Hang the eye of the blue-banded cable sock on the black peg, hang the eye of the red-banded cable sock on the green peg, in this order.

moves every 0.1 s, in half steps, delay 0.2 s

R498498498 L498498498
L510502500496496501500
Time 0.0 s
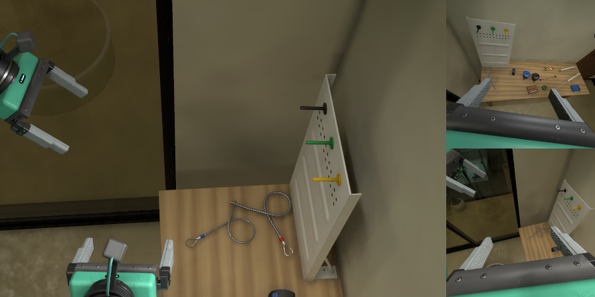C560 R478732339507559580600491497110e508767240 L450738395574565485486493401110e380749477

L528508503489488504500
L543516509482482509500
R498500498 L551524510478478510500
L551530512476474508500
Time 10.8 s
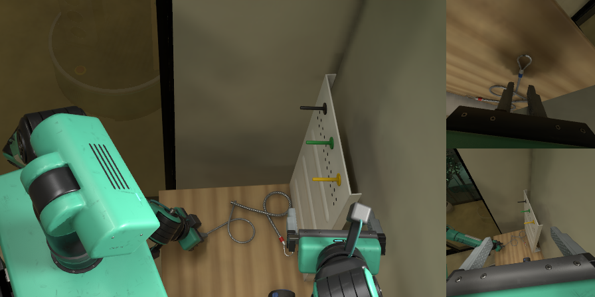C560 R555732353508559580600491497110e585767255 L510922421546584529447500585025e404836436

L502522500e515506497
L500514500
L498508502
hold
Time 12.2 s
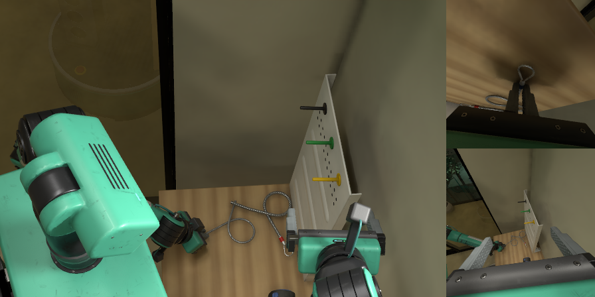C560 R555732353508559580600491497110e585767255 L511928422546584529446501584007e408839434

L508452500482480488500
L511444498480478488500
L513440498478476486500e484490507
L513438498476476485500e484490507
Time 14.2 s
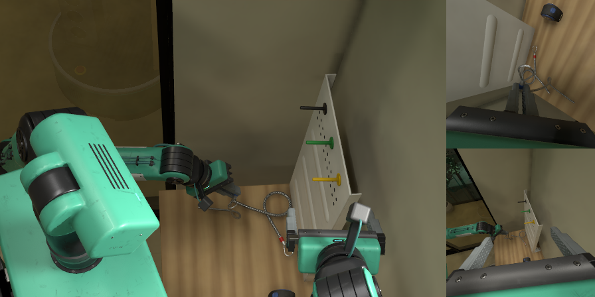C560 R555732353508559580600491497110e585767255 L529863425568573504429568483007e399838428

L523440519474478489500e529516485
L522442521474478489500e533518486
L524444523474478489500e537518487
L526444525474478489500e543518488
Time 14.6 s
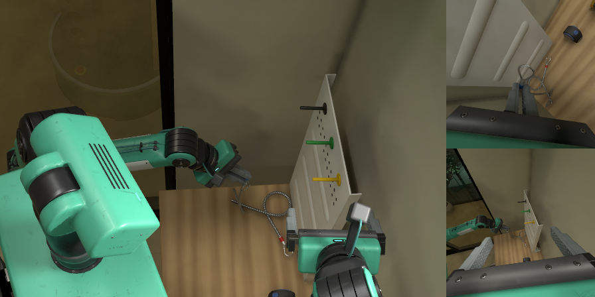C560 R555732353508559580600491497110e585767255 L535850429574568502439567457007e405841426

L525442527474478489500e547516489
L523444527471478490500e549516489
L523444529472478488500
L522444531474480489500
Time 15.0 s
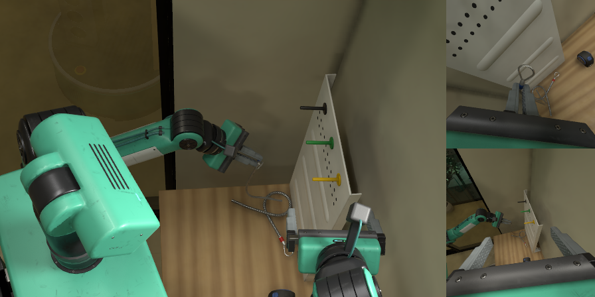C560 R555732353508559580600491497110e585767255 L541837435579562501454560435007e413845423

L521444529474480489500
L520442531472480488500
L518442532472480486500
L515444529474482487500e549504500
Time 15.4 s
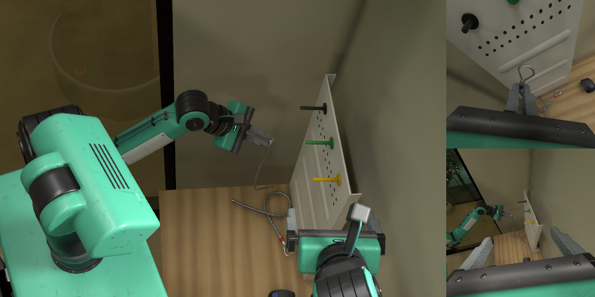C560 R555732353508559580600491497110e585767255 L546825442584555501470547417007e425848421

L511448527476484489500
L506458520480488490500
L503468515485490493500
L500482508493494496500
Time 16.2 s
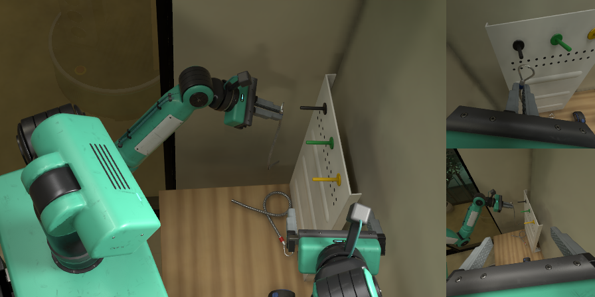C560 R555732353508559580600491497110e585767255 L550811450589545502489526404007e439849419

hold
hold
hold
hold
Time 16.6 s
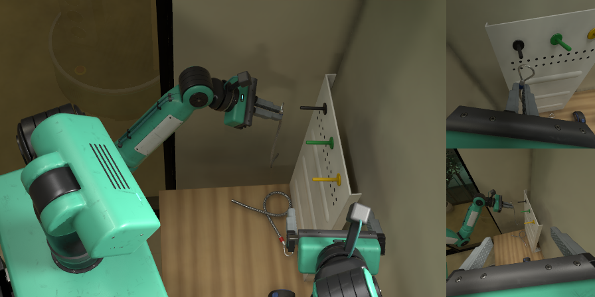C560 R555732353508559580600491497110e585767255 L550811450589546502489526404007e439849419

hold
hold
hold
hold
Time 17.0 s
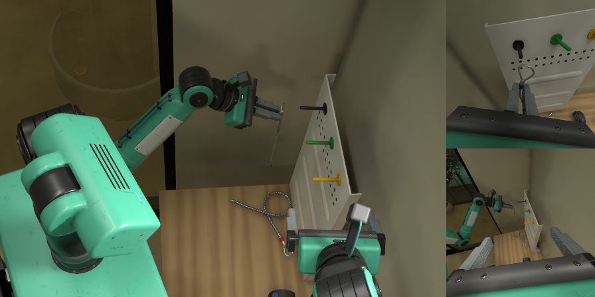C560 R555732353508559580600491497110e585767255 L550811450589546502489526404007e439849419

hold
hold
hold
L496498499498500500500
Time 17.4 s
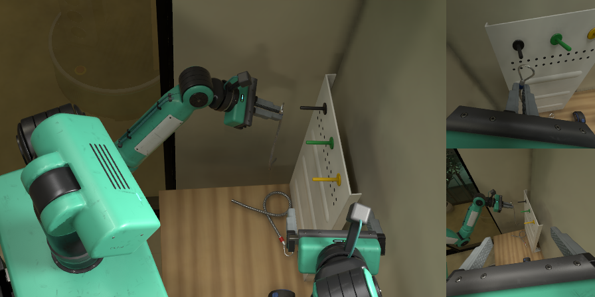C560 R555732353508559580600491497110e585767255 L550811450589546502489526404007e439849419

hold
hold
hold
hold
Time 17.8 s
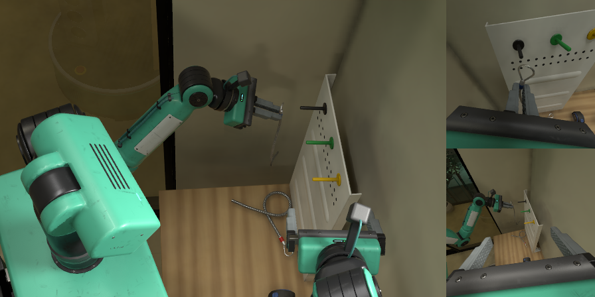C560 R555732353508559580600491497110e585767255 L550811450589545502489525404007e439849419

hold
hold
hold
hold
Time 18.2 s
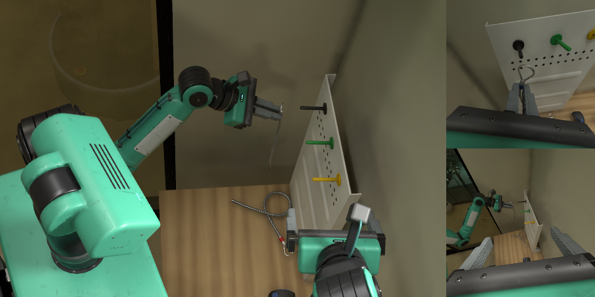C560 R555732353508559580600491497110e585767255 L550811450589546502489525404007e439849419

hold
hold
hold
L512498502
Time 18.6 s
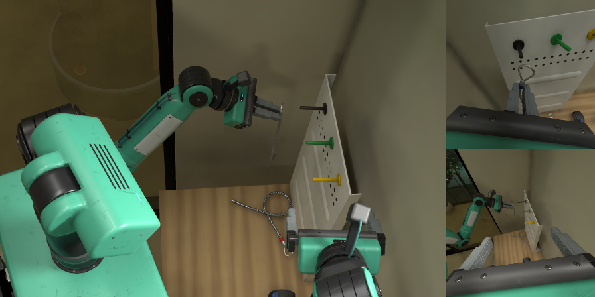C560 R555732353508559580600491497110e585767255 L550811450589546502489525404007e439849419

L524500505
L531502506
L534502505
L534504505
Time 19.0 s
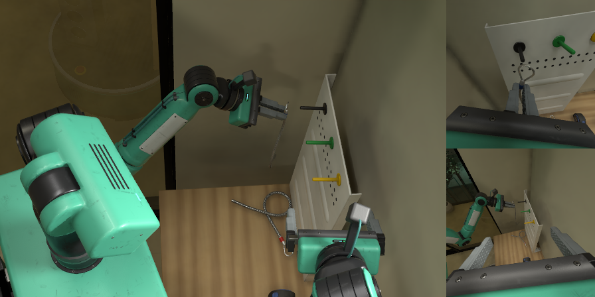C560 R555732353508559580600491497110e585767255 L553811450589546502489525404007e442849420

L534504503
R496498499 L534502503
L532504502
L530504502
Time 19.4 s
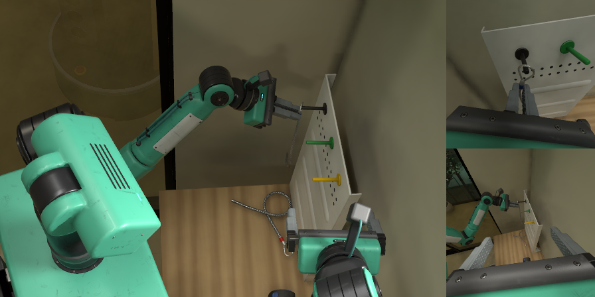C560 R555732353508559580600491497110e585767255 L562812452589546502489525404007e448848420

L526504503
L516506503
L508506502
L502504498
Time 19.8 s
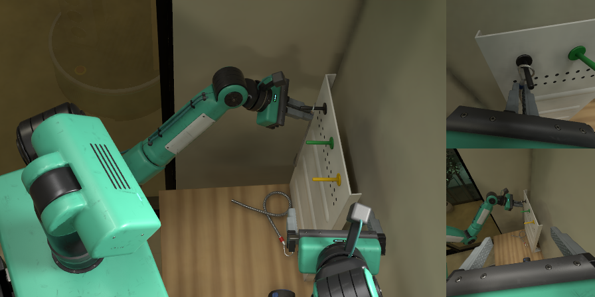C560 R555732353508559580600491497110e585767255 L569814452589546502489525404007e454848420

hold
L498498500
hold
hold
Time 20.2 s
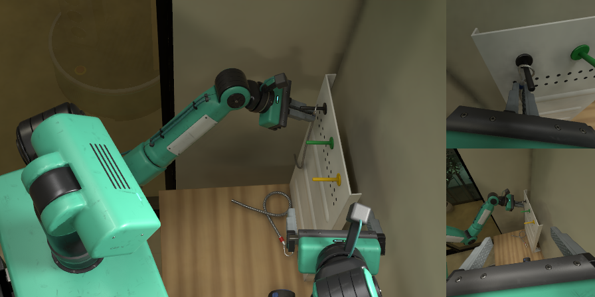C560 R555732353508559580600491497110e585767255 L570815452589545502489525404007e455848420

hold
hold
hold
hold
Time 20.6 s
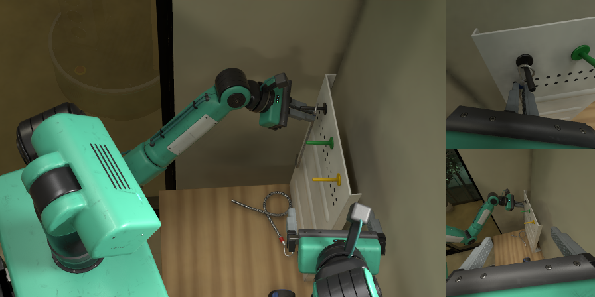C560 R555732353508559580600491497110e585767255 L570815452589546502489525404007e455848420

L498498500500500500533
hold
hold
hold
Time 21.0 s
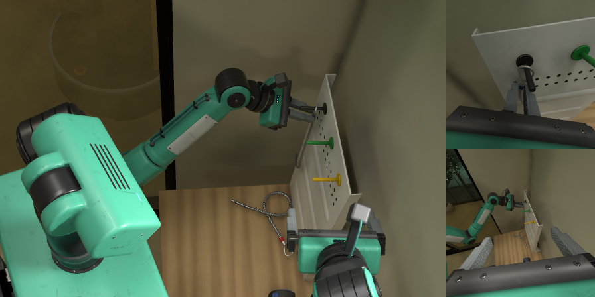C560 R555732353508559580600491497110e585767255 L570814452589546502489525404022e455848420

hold
hold
hold
hold
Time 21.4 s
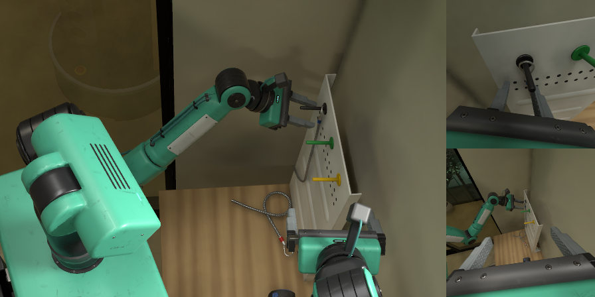C560 R555732353508559580600491497110e585767255 L570814452589546502489525404040e455848420

hold
hold
hold
hold
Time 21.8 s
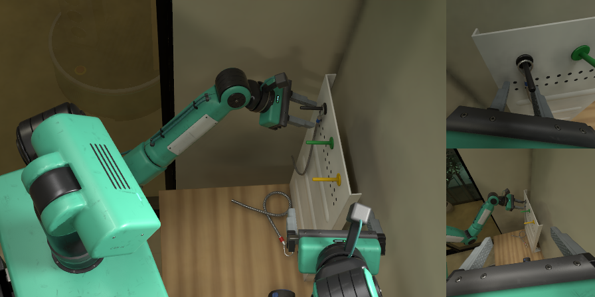C560 R555732353508559580600491497110e585767255 L570814452589546502489525404040e455848420

hold
hold
hold
hold
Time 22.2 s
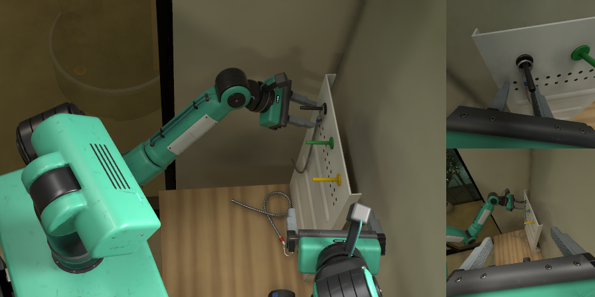C560 R555732353508559580600491497110e585767255 L570814452589546502489525404040e455848420

hold
hold
hold
hold
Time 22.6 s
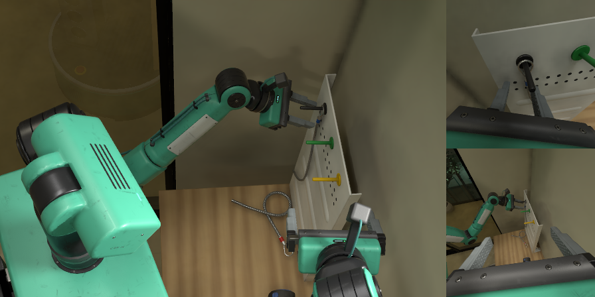C560 R555732353508559580600491497110e585767255 L570814452589546502489525404040e455848420

hold
hold
hold
hold
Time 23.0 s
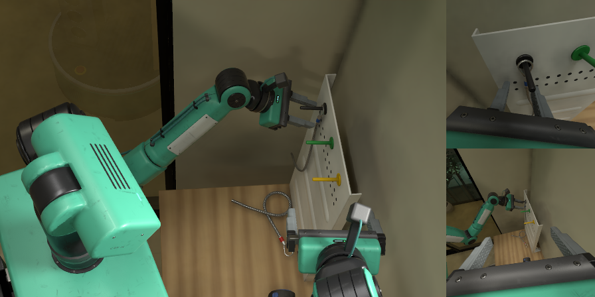C560 R555732353508559580600491497110e585767255 L570814452589546502489525404040e455848420

hold
hold
hold
hold
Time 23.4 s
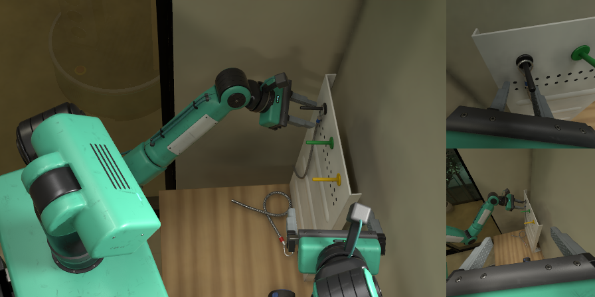C560 R555732353508559580600491497110e585767255 L570814452589546502489525404040e455848420

L470512506502502502500e469502510
L442530513501504504500e438504512
L424550515500508510500
L418564512497512516500
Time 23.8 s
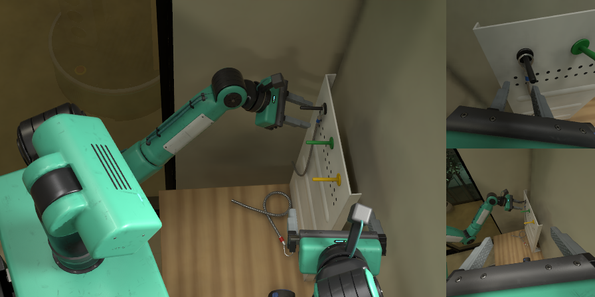C560 R555732353507559580600491497110e585767255 L566817453588547501488526404040e452848421

L426580502495520517500
L438594494492526521500
L452600484490528520500
L466604475489528516500
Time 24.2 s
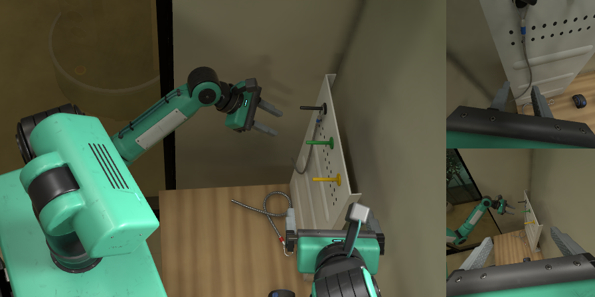C560 R555732353508559580600491497110e585767255 L550833455582557489473521406040e434848423

L480604466491528513500
L490600457496526509500
L498598451499524506500
L501596445501522504500
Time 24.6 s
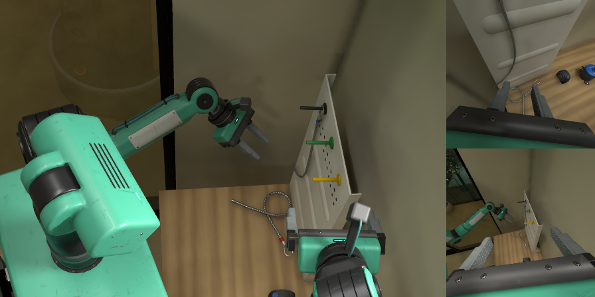C560 R555732353508559580600491497110e585767255 L544856449570564469452510413040e426846425

L501592441501522504500
L500592439497522504500
L501592441493524505500
L505592444491526504500
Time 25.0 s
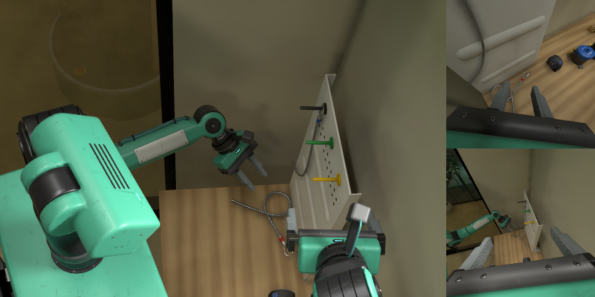C560 R555732353508559580600491497110e585767255 L544878436561566457437508423040e425847422

L516590450487528504500
L531588459485528503500
L549576477490524500500
L560562494496518499500
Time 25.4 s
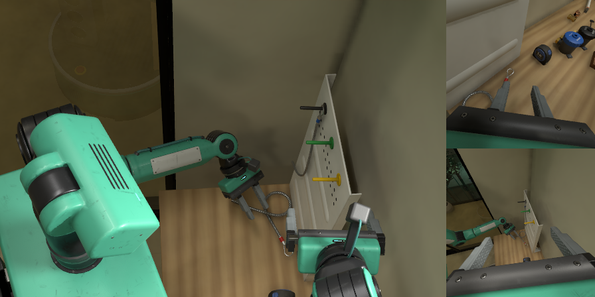C560 R555732353508559580600491497110e585767255 L548899425549563440422500437040e434849421

L556544507504510501500
L542530512510504502500
L521514508
L504502503
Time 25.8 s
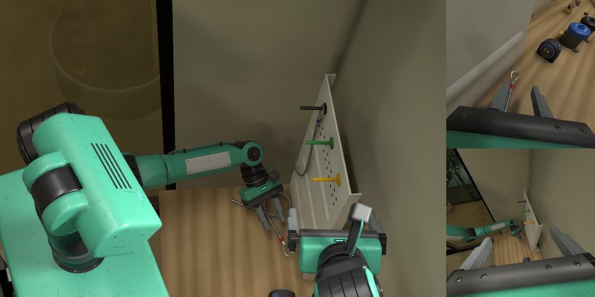C560 R555732353507559580600491497110e585767255 L560912424541562433415499447040e455846424

hold
L498498502
hold
hold
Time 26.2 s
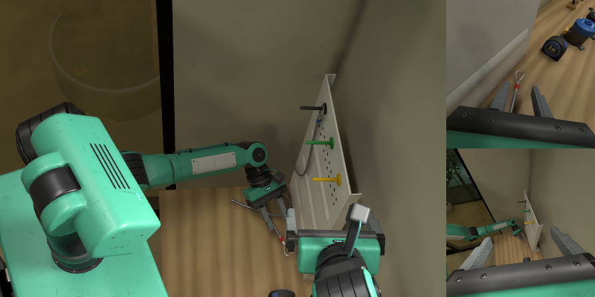C560 R555732353508559580600491497110e585767255 L562913424541564435415500447040e459845425

hold
L500498500
hold
hold
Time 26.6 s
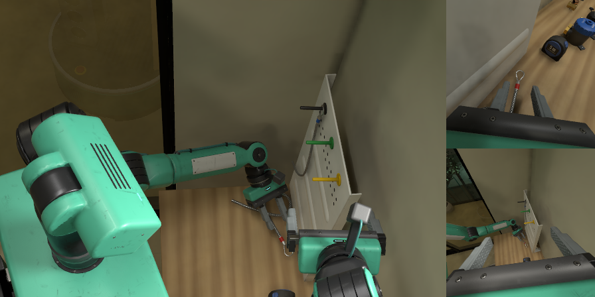C560 R555732353508559580600491497110e585767255 L562913425541564435415500447040e460845425

hold
L506510489500500500488
L514524478
L518534473
L515542474
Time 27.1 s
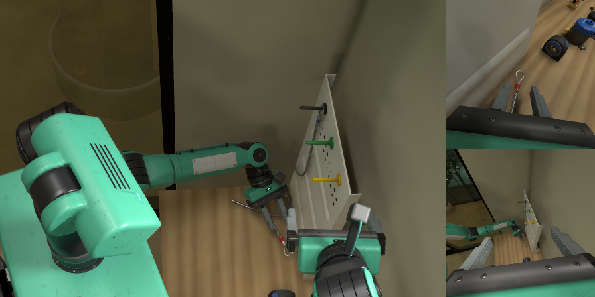C560 R555732353508559580600491497110e585767255 L563914424541564435415500447028e461845424

L511540484
L504536489
L501528496
L498518498
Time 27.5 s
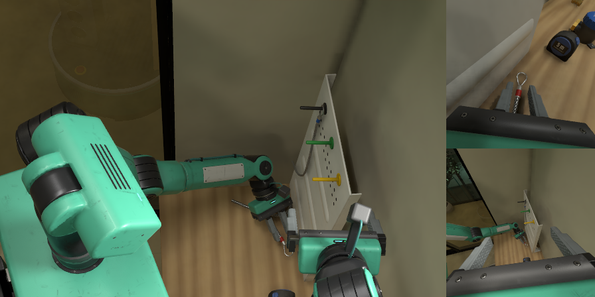C560 R555732353508559580600491497110e585767255 L567923419541564434415500447028e469844421

L498508500
hold
L498498500
L498498500500500500472
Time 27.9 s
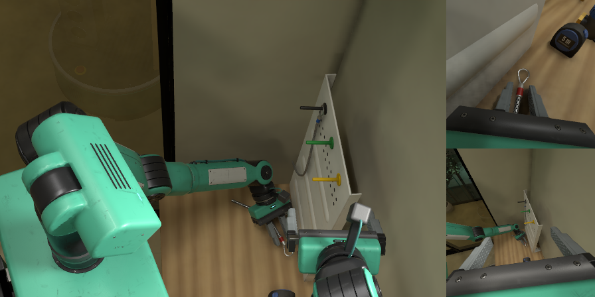C560 R555732353508559580600491497110e585767255 L567928418541564435415500447028e473842421

hold
hold
hold
hold
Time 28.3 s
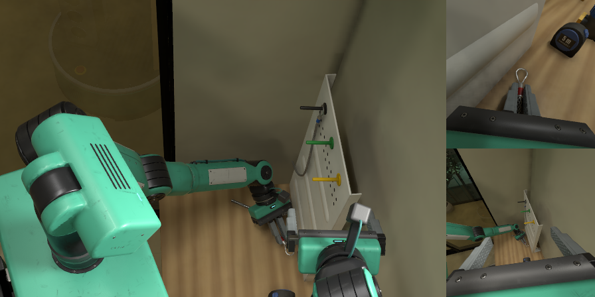C560 R555732353508559580600491497110e585767255 L567928418541564435415500447011e473842421

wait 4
L496498499
hold
hold
hold
L496488497499494494500
L495478497498486487500
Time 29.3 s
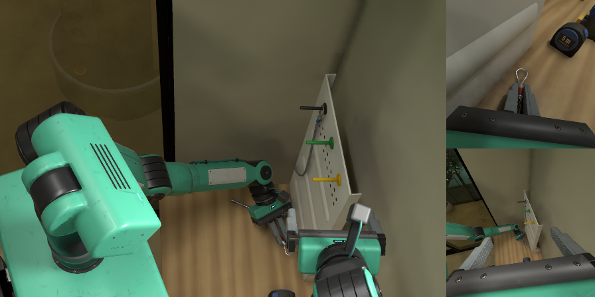C560 R555732353508559580600491497110e585767255 L567928418541564435415500447010e473842421

L490462498496482481500
L485446501494478476500
L479426504495476475500
L476408506495474473500
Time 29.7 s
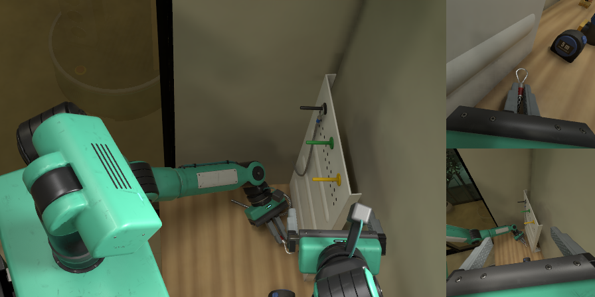C560 R555732353507559580600491497110e585767255 L566924418551559438420506440010e463847417

L475398505497476473500
L473392503497480473500
L475388503499482473500e430504464
L477386502499484475500e440500466
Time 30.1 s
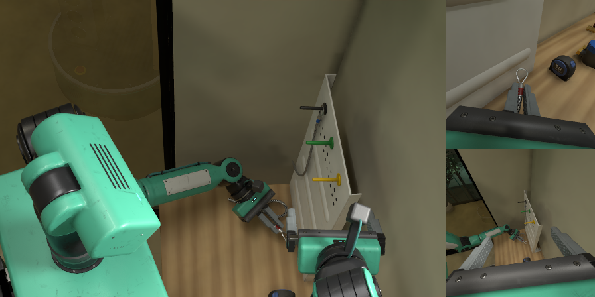C560 R555732353507559580600491497110e585767255 L561905419572546448435518426010e442851407

L477386504500486478500
L475388505500486478500
L466392509498482477500
L459394512497480475500
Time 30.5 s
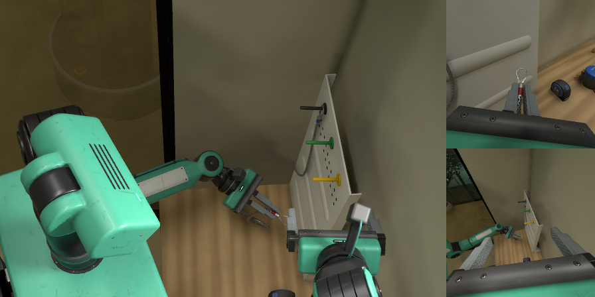C560 R555732353507559580600491497110e585767255 L555880420585532458449529419010e427852399

L459392512493478472500
L461388513491478472500
L469386510490478469500e488490435
L480384510490480467500e505492436
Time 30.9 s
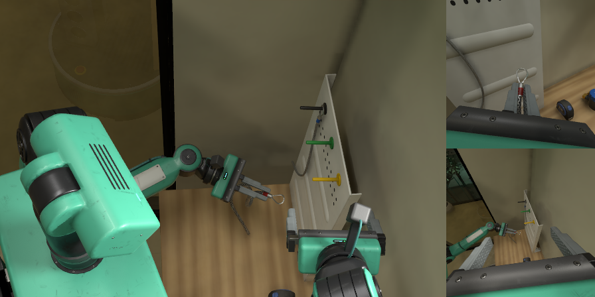C560 R555732353507559580600491497110e585767255 L547857422594515471467534412010e416850388

L492382511490482467500e519496445
L500382510490482467500
L509386508490484469500
L513396507491488472500
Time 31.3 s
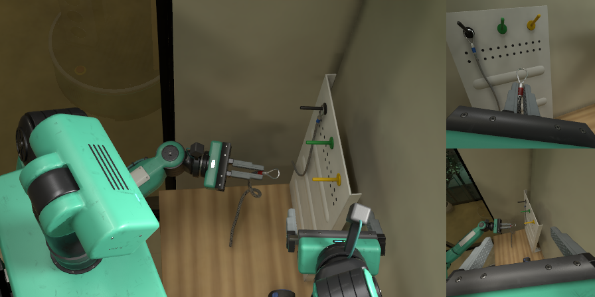C560 R555732353508559580600491497110e585767255 L542832424599492485489532406010e415848375

L513416507494492476500e532506502
L509438504495496483500e514508523
L504466503e504506519
Le503502507
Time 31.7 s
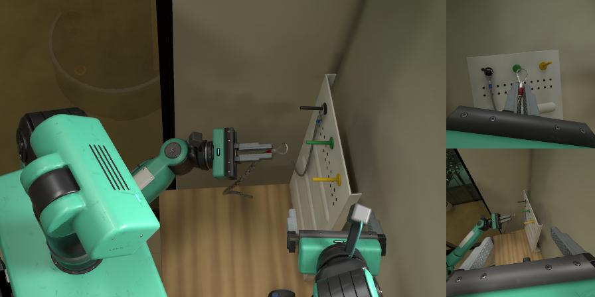C560 R555732353507559580600491497110e585767255 L545809426596471496504527404010e423848370

L496498501500500498500
hold
L498498500
hold
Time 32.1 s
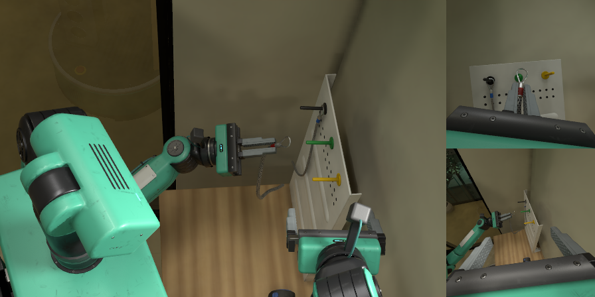C560 R555732353508559580600491497110e585767255 L546805426594467497505526404010e423849373

hold
hold
hold
hold
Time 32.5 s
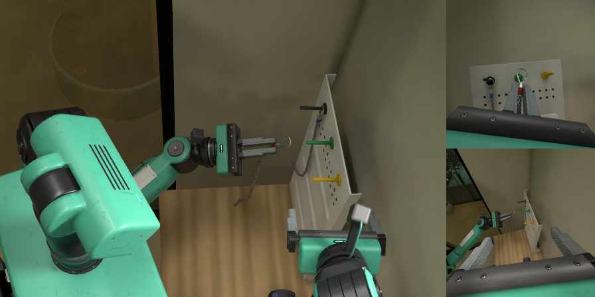C560 R555732353507559580600491497110e585767255 L546805426594467497505526404010e423849373

hold
hold
hold
hold
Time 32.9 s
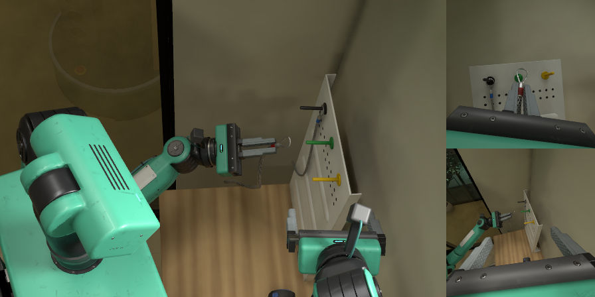C560 R555732353508559580600491497110e585767255 L546805426594467496505526404010e423849373

hold
hold
hold
hold
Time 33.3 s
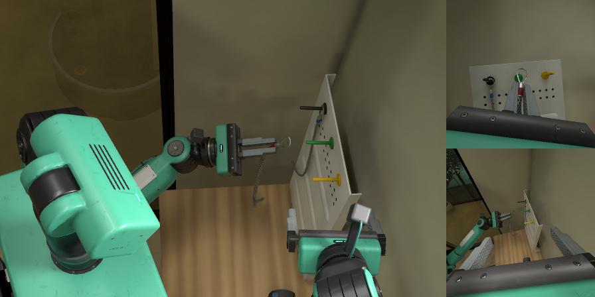C560 R555732353508559580600491497110e585767255 L546805426594467496505526404010e423849373

hold
hold
hold
hold
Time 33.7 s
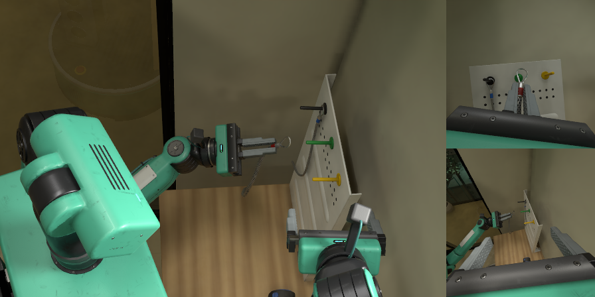C560 R555732353508559580600491497110e585767255 L546805426594467496505526404010e423849373

hold
hold
L510500502
L524502505
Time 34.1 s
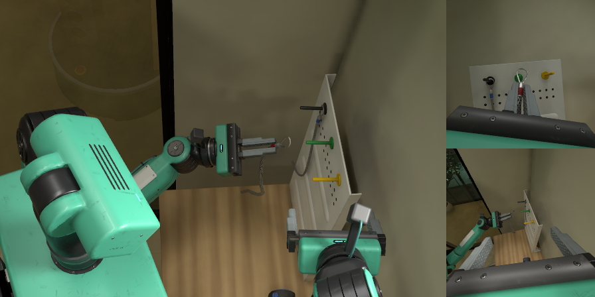C560 R555732353508559580600491497110e585767255 L546805426594467496505526404010e423849373

L531504506
L534504505
L534504505
L534504505
